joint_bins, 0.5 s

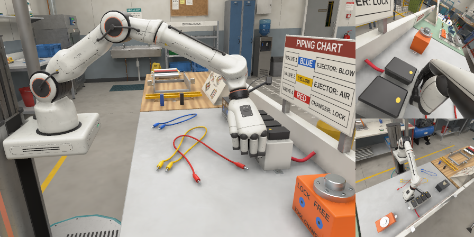R joints 15 50 67 -48 63 80, 777 -259 41, 16 17 -97, -3 -98 -18, 0, tips 24 58 154, 27 73 155, 9 62 102, -14 58 90, -30 56 82. Torso joints 533. Base. Camera 461 -1025 460, 7 94 -34, 100 -9 -3

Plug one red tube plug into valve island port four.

127 115 149 122 132 152 21 124 99 139 123 156 138 127 127 133 128 127 132 128 127 131 128 128 128 128
